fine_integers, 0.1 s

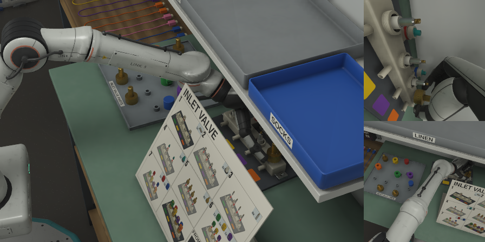R 837 -157 65, 18 -75 -64, 97 23 1, 25, tips 21 34 177, 22 99 178, 9 61 104, -14 58 90, -31 56 81. Base. Camera 407 -1131 1130, 14 72 -68, 98 -22 -3
83655,-15695,6471,14735,18427,-6775,2455,2092,3408,17685,2168,9859,17810,901,6127,10394,-1386,5769,8986,-3081,5576,8067,0,0,0

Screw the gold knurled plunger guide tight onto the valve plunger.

83626,-15741,6443,14776,18461,-6706,2472,2113,3389,17700,2177,9865,17808,907,6212,10549,-1386,5768,9288,-2981,5573,8270,-11,24,-1
